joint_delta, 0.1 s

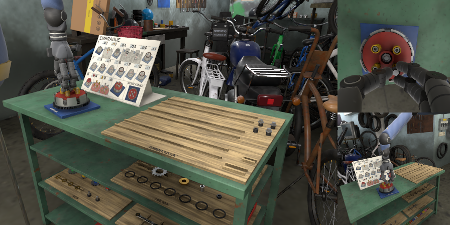R joints 100 1 -123 92 -57 8 -58, 715 149 109, 0 1 -100, -52 -86 -1, 3, tips 0 -13 176, 15 14 178, -15 11 178. Torso joints 790. Base. Camera -171 -511 403, 90 24 -37, 25 -97 0

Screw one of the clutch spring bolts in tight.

R469518544493452473746497t500503499i500497499m500498499 B500500500
